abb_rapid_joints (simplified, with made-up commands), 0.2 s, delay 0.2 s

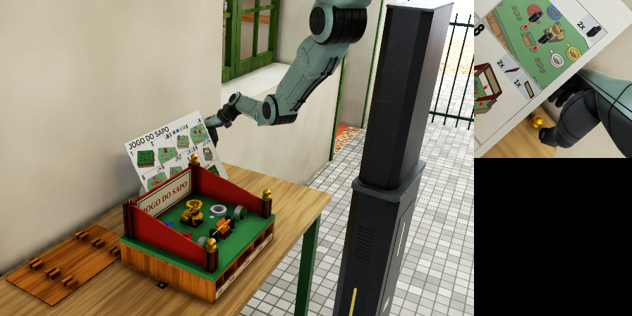R joints 32 34 49 39 -57 -69, 716 -255 85, 14 -1 -99, 93 36 12, 56, tips 19 18 148, 31 93 150, 8 94 150, -13 48 80. Torso joints 779. Base. Camera -382 1115 857, 51 -75 -42, -82 -57 4
MoveAbsJ [32.3,33.6,48.7,39.3,-57.1,-68.8], v10, fine, tool0;
g_MoveTo 56.2;
Set_thumb [19.1,18.2,148.5];
Set_index [31.0,93.4,149.8];
Set_middle [8.4,93.7,149.9];
Set_ring [-13.5,48.2,79.6];
Set_torso [779.4];
Set_base [0.0,0.0,0.0];

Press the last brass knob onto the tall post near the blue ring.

MoveAbsJ [32.0,34.6,44.4,40.2,-53.7,-70.0], v100, fine, tool0;
g_MoveTo 48.5;
Set_thumb [19.1,24.2,148.5];
Set_index [31.0,88.4,149.8];
Set_middle [8.4,88.7,149.9];
Set_ring [-13.5,48.2,79.7];
